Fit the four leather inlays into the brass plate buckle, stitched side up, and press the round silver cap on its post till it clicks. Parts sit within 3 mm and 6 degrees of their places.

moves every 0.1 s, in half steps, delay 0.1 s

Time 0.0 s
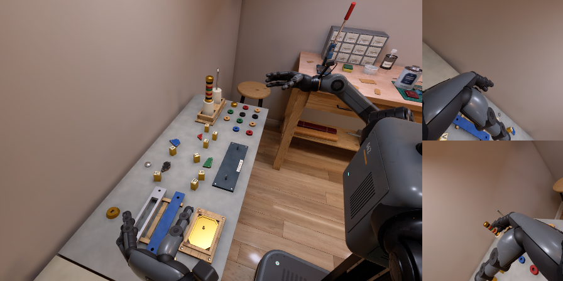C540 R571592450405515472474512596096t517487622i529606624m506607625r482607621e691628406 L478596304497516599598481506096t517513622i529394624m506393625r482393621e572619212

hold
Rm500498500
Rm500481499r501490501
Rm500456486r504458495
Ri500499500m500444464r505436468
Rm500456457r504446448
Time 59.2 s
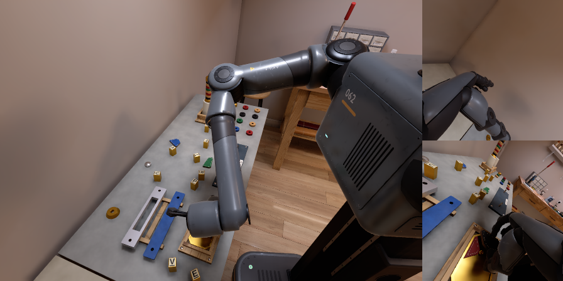C540 R506657334499600498541502591015t518524608i526566608m506544569r487541562e513566386 L470557255460516590588481543096t517513622i529394623m506393625r482393621e592581205

R503510497498500500500
R502510500498500500500
R500510502
R500508502
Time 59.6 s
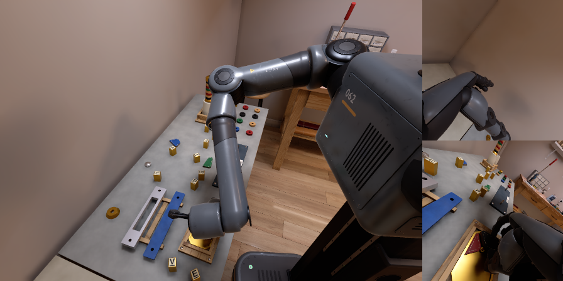C540 R507660333498600497541504591015t517524608i526566608m506544569r487541562e514568386 L470557255460516590588481543096t517513622i529394623m506393625r482393621e592581205

R500506500
R500504500
R500504500
hold
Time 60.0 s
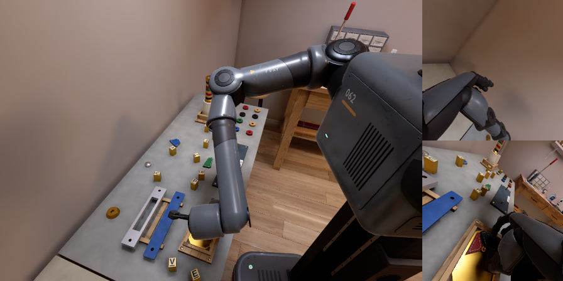C540 R507661333498600497541504591014t516524608i526566608m506544569r487541562e514568386 L470557255460516590588481543096t517513622i529394623m506393625r482393621e592581205

hold
hold
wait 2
R500502500
R500500498500502500500
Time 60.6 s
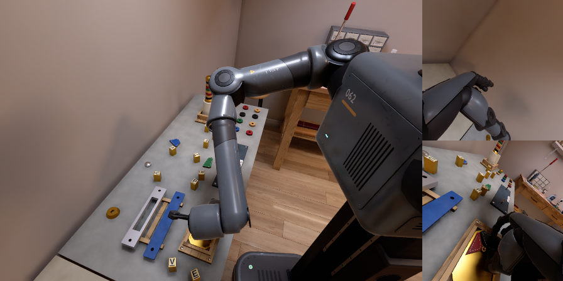C540 R507661333498600497541504591014t516524608i526566608m506544569r487541562e514568386 L470557255460516590588481543096t517513622i529394623m506393625r482393621e592581205

R497500497500506500500
R497500497498506500500
R498500498498504500500
R498500498500504500500
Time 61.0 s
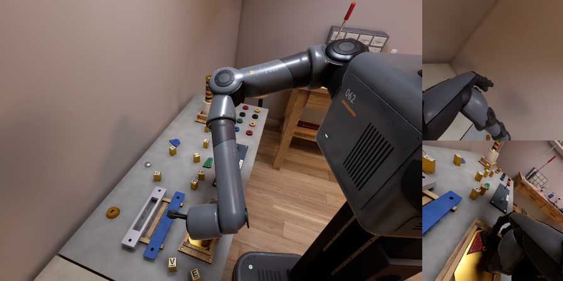C540 R506661333498600496544504590014t516524608i526566608m506544569r487541562e514569386 L470557255460516590588481543096t517513622i529394623m506393625r482393621e592581205

hold
R500502500
hold
hold
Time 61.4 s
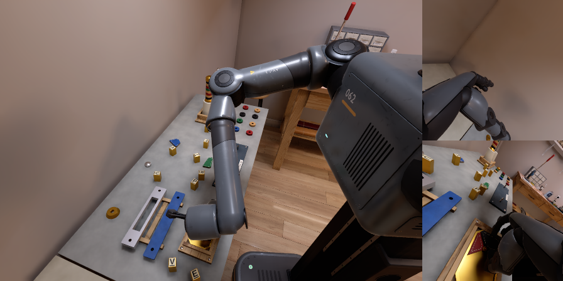C540 R506661333498600497545504589014t516524608i526566608m506544569r487541562e514569385 L470557255460516590588481543096t517513622i529394623m506393625r482393621e592581205

Rt501501499i500499500
Rt500501500
Rt500499500i500501500
Rt500498500i500501500
Rt500497500i500502500
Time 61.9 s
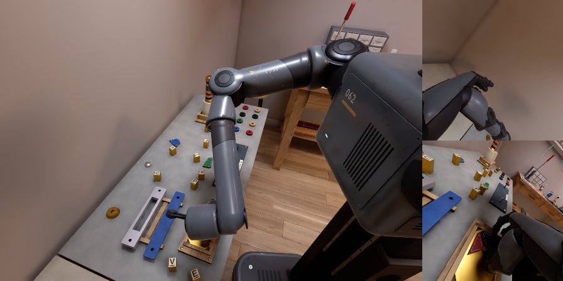C540 R506661333498600497545504589015t516523608i526566608m506544569r487541562e514569385 L470557255460516590588481543096t517513622i529394623m506393625r482393621e592581205

Rt500497500i500503500
Rt500497500i500504501
Rt500499500i500504501
Ri500504501
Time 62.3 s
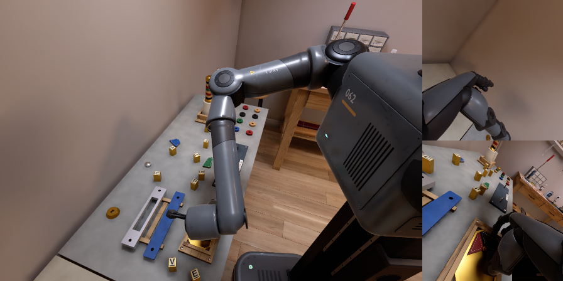C540 R506661333498600496545504589020t516520608i526569608m506544569r487541562e514569385 L470557255460516590588481543096t517513622i529394623m506393625r482393621e592581205

hold
Ri500503501
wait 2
R498490502t501495500i501508501m500500502r500500502
R497476505i501510501m500500504r500499503
R494464512500506500500i501506501m500500504r500499504
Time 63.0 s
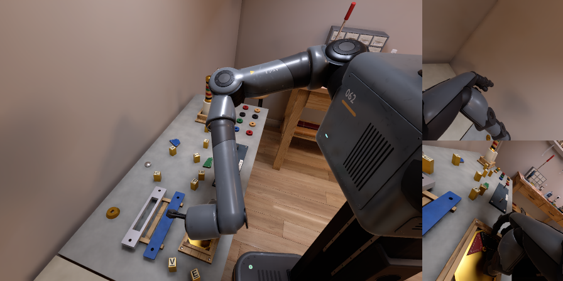C540 R506660333498600497545504589023t516519608i526573609m506544569r487541562e514569386 L470557255460516590588481543096t517513622i529394623m506393625r482393621e592581205

R494456520500514500500i500501500m500500504
R489462535500530500500i500498500r500500502
R482474547500546500500i500498500
R480488556500558500500r500500501e507490552
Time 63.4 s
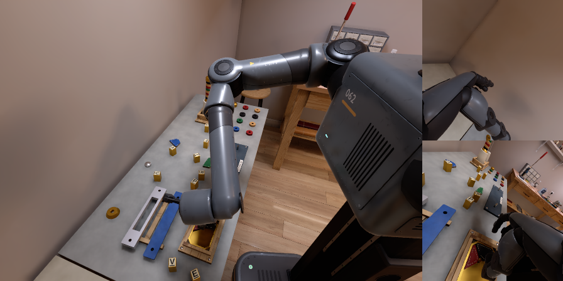C540 R504651337497600497556504583030t517515608i527578609m506544574r487540566e514564393 L470557255460516590589481543096t517513622i529394623m506393625r482393621e592581205

R479498560502564500500
R479500560502566500500
R480500558500566500500
R480500558500564500500
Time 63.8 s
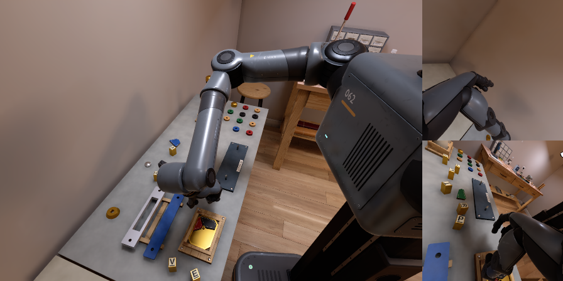C540 R499650350496600499588504548029t517515608i527577609m506544575r487540567e516563406 L470557255460516590588481543096t517513622i529394623m506393625r482393621e592581205

R479500560500564500500e524494554
R478502558500564500500e526490552
R478500558500564500500
R480500558500564498500
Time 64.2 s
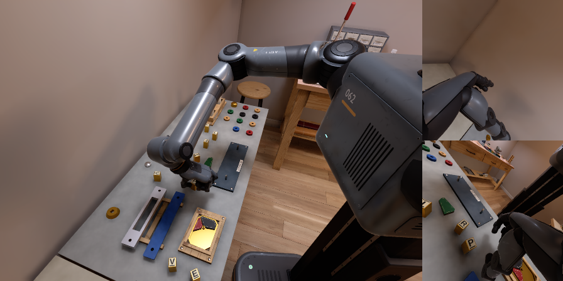C540 R494650363496600500600504500029t517515608i527577609m506544575r487540567e522561418 L470557255460516590589481543096t517513622i529394623m506393625r482393621e592581205

R480500558500564500500
R478502558500564500500
R480500558500564500500e534488542
R478500558500566500500e535486539
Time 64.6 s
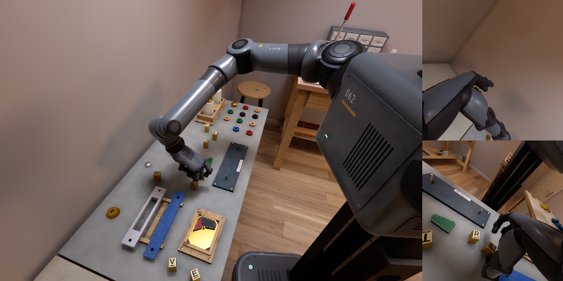C540 R489650376498600501588502452029t517515608i527577609m506544575r487540567e530561429 L470557255460516590589481543096t517513622i529394623m506393625r482393621e592581205

R478502558500564500500e539490538
R480502558500564500500e539488536
R480500558500564502500e538486534
R478498558500564502500e540486532
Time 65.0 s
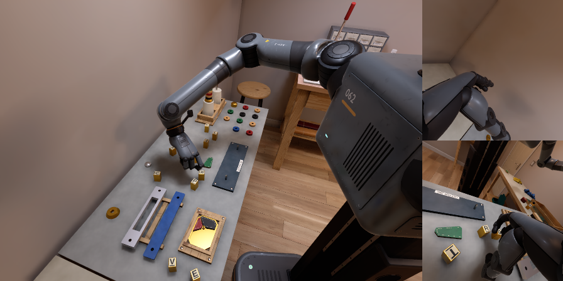C540 R484650389500600502553502415029t517515608i527577609m506544575r487540567e538558438 L470557255460516590588481543096t517513622i529394623m506393625r482393621e592581205

R478500558498564500500e539488528
R478502558498564500500e536486525
R480502556500564502500
R480500556502564502500
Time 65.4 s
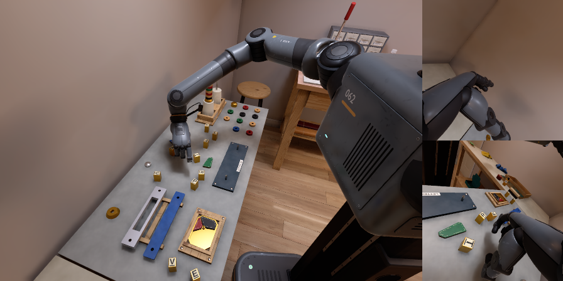C540 R479650403500600501506501400029t517515608i527577609m506544575r487540567e546555444 L470557255460516590589481543096t517513622i529394623m506393625r482393621e592581205

R478498556500564502500
R479500560500566502500
R478502558500566502500
R478502558500564500500e516478509
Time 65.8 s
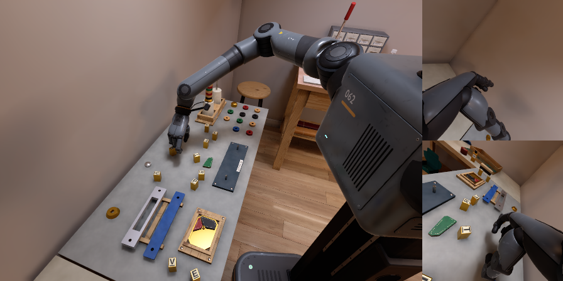C540 R474650416500600501457501410029t517515608i527577609m506544575r487540567e554552448 L470557255460516590589481543096t517513622i529394623m506393625r482393621e592581205

R478500558500564500500e509472504 Le502496500
R478500556502562502500e504472501
R480504556502558502500e495474497
R481506553502546502500
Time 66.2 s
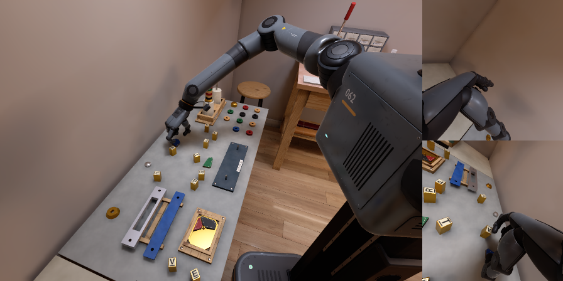C540 R469650429501600500419501441029t517515608i527577609m506544575r487540567e556547449 L470557255460516590588481543096t517513622i529394623m506393625r482393621e592580205

R482512547502532502500
R484514538500518502500
R490512527
R495510515
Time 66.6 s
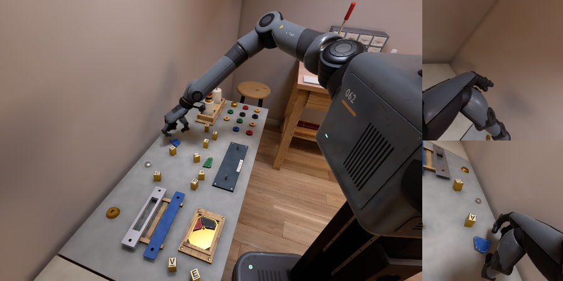C540 R465652439500600500407500464029t517515608i527577609m506544575r487540567e554545448 L470557255460516590588481543096t517513622i529394623m506393625r482393621e592580205

R497504507
R498500502
hold
hold
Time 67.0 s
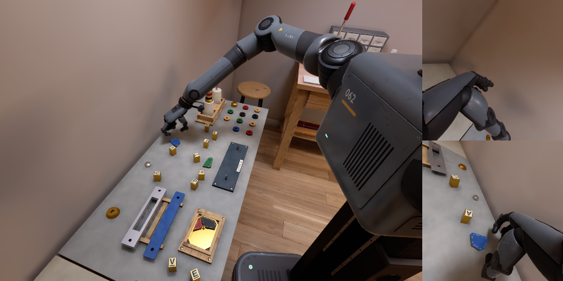C540 R464653441500600500407500464029t517515608i527577609m506544575r487540567e554548448 L470557255460516590588481543096t517513622i529394623m506393625r482393621e592580205

hold
hold
R501506496
R500512490
R498518484500498500500
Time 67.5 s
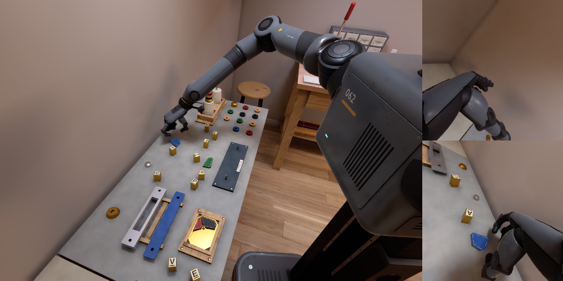C540 R464654440500600500407500464029t517515608i527577609m506544575r487540567e553548448 L470557255460516590588481543096t517513622i529394623m506393625r482393621e592580205

R498522482500496500500
R501522485
R500520490500498500500
R499522494
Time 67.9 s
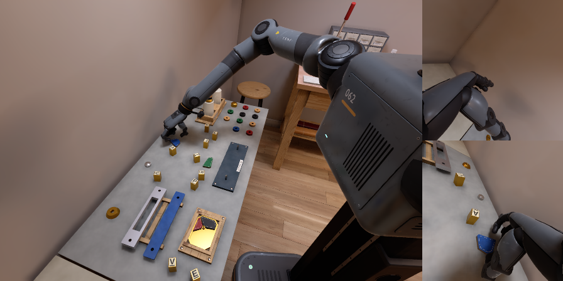C540 R464659437500600500407500462029t517515608i527577609m506544575r487540567e551550447 L470557255460516590588481543096t517513622i529394623m506393625r482393621e592580205

R501522496
R502518498
R500514500
R500510500
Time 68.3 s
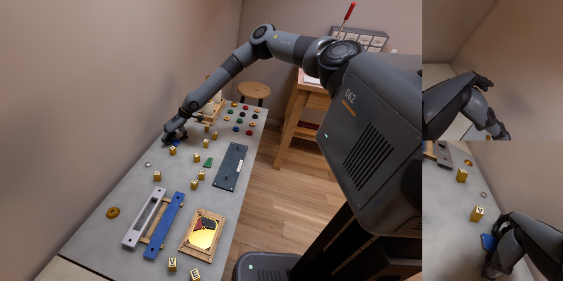C540 R464663436500600500408500462029t517515608i527577609m506544575r487540567e550554446 L470557255460516590588481543096t517513622i529394623m506393625r482393621e592580205

R500506500
hold
hold
hold
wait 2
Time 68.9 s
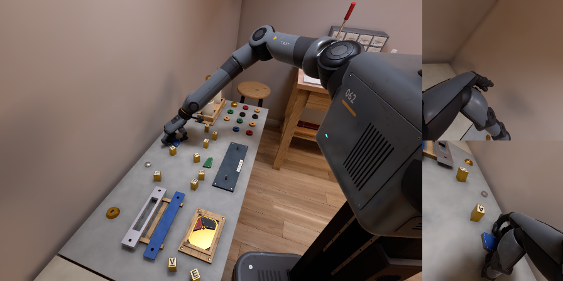C540 R464664436500600500408500462029t517515608i527577609m506544575r487540567e550555446 L470557255460516590588481543096t517513622i529394623m506393625r482393621e592580205

R502502502t500505499i500495500
R502500502
R502502502
Rt500503500i500495500
Rt500503500i500495500
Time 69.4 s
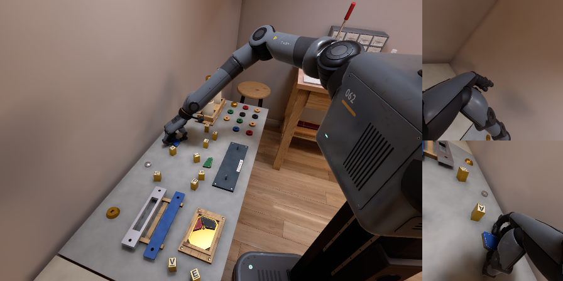C540 R464664436500600500408500462022t517520607i526572608m506544575r487540567e550555446 L470557255460516590588481543096t517513622i529394623m506393625r482393621e592580205

hold
Rt500498500i500500501
Rt500500499i500499500m500500499r500500499
Rm500500497r500500497
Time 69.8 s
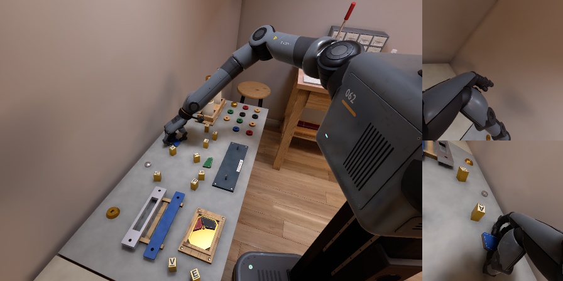C540 R464664436500600500408500462020t517520608i526569609m506544575r487540567e550555446 L470557255460516590588481543096t517513622i529394623m506393625r482393621e592580205

Rt500503500i500498500
Rt500502500m500500497r500500497
Rm500500497r500501498
Rt501502500i500497500r500501498
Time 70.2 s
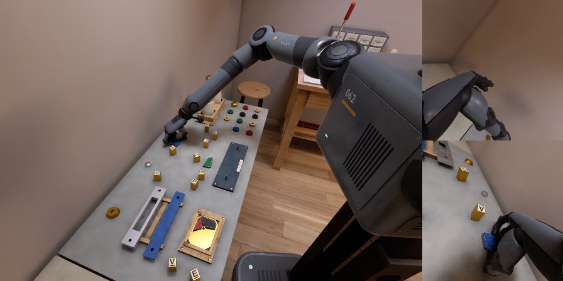C540 R464664436500600500408500462019t517521607i526569609m506544571r487540563e550555446 L470557255460516590588481543096t517513622i529394623m506393625r482393621e592580205

Ri500497499m500500498
Rt500502500
R500500500
R500496500
R500490500
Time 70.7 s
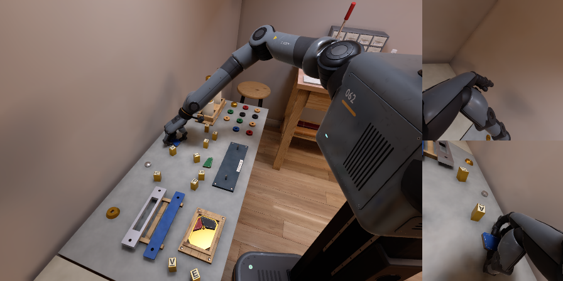C540 R464664436500600500408500462018t517522608i526569609m506544569r487541562e550555446 L470557255460516590588481543096t517513622i529394623m506393625r482393621e592580205

R500484498
R501476496
R503468495e498466502
R503456487500496500500
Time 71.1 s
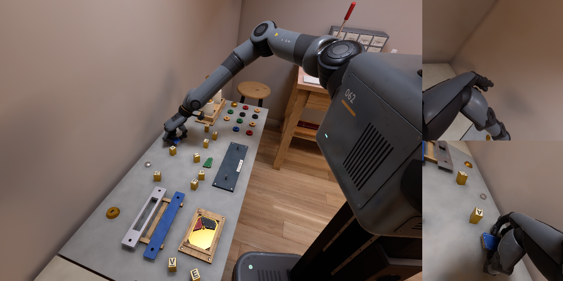C540 R464660436500600500408500462018t517522608i526569609m506544569r487541562e551551446 L470557255460516590588481543096t517513622i529394623m506393625r482393621e592580205

R505450478500490500500
R512458452500474498500
R519470428500456498500
R524486413498446500500
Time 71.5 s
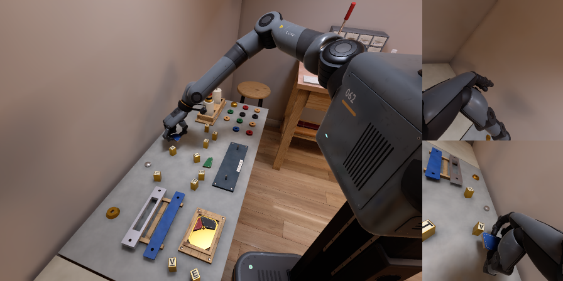C540 R466650428500600500414500449018t517522608i526569609m506544569r487541562e553545448 L470557255460516590589481543096t517513622i529394623m506393625r482393621e592580205

R524496405498440500500
R526500404498438498500e480518492
R525500402498438498500
R524500405500440498500
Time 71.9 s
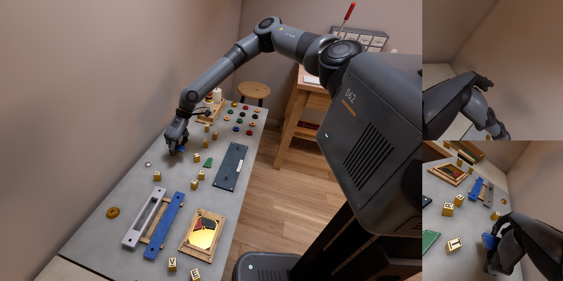C540 R472649407500600500446500416018t517522608i526569609m506544569r487541562e553548448 L470557255460516590588481543096t517513622i529394623m506393625r482393621e592580205

R526500406500440498500
R526500406498440498500
R526500404498440498500e454522469
R524498405500440500500e449518462
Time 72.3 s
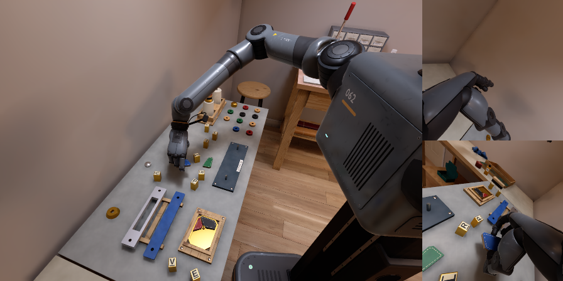C540 R478650386500600500489500401018t517522608i526569609m506544569r487541562e546553444 L470557255460516590588481543096t517513622i529394623m506393625r482393621e592580205

R524498406500440500500e448518458
R524500406500440498500e446522451
R524500405500440498500e444524443
R522498407498440500500e445520437
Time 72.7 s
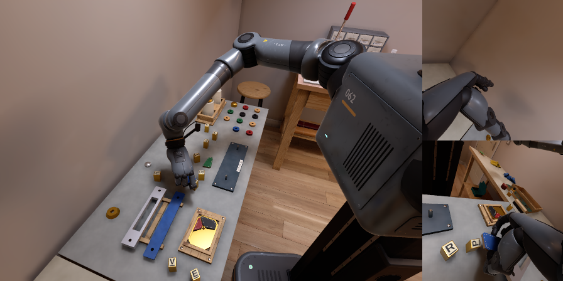C540 R484649364500600500536500407018t517522608i526569609m506544569r487541562e534557434 L470557255460516590588481543096t517513622i529394623m506393625r482393621e592580205

R524500406498440500500e447520430
R524498405500440500500e450520421
R524498406500442500500e452520412
R523502409500444498500e459518407
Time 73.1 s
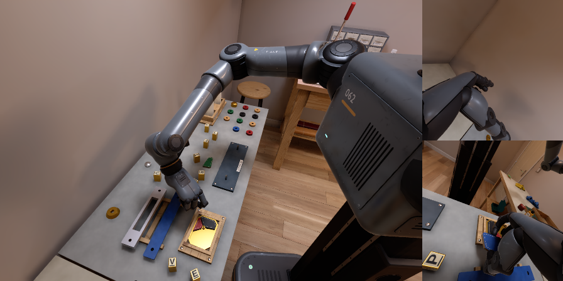C540 R489649343500600500574500433018t517522608i526569609m506544569r487541562e522562419 L470557255460516590588481543096t517513622i529394623m506393625r482393621e592580205

R521506418500452500500
R519514430500466500500
R515520447500480500500
R511522465500490500500
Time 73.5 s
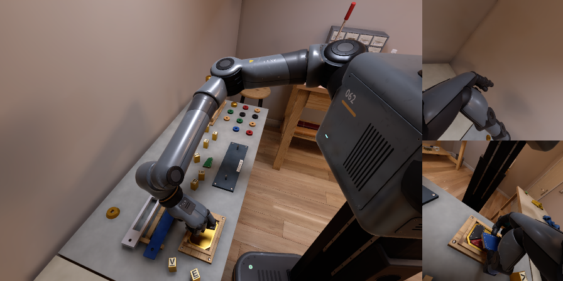C540 R494652326500600500591500460018t517522608i526569609m506544569r487541562e516566400 L470557255460516590588481543096t517513622i529394623m506393625r482393621e592580205

R505518478
R502512489
R501506496
R502502498
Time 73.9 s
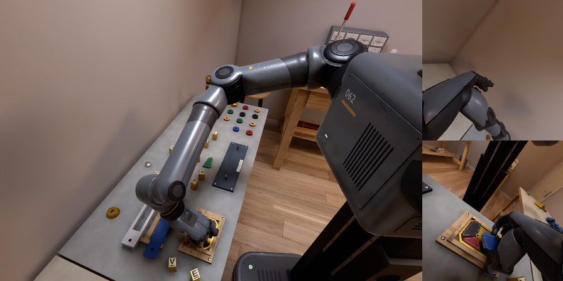C540 R495655321500600500593500462018t517522608i526569609m506544569r487541562e515570393 L470557255460516590588481543096t517513622i529394623m506393625r482393621e592580205

hold
hold
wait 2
R498506500500500502500
R498512498501502504500
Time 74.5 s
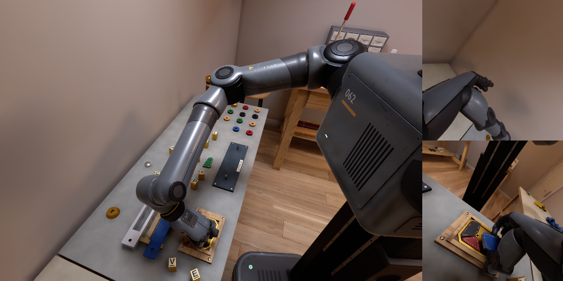C540 R495656321500600500592500462018t517522608i526569609m506544569r487541562e515570393 L470557255460516590588481543096t517513622i529394623m506393625r482393621e592580205

R500514498503502503500
R500512498
R500510498500500502500
R500510500
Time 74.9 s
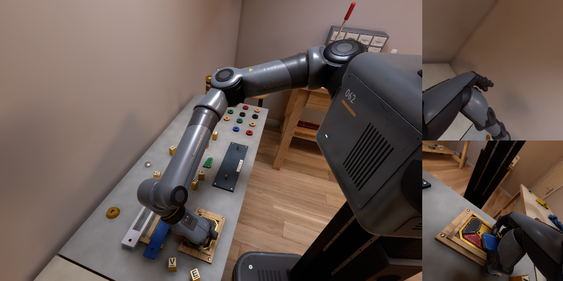C540 R495659321498600501592502461018t517522608i526569609m506544569r487541562e515571392 L470557255460516590588481543096t517513622i529394623m506393625r482393621e592580205

R500508502
R500506502
R500504500
hold
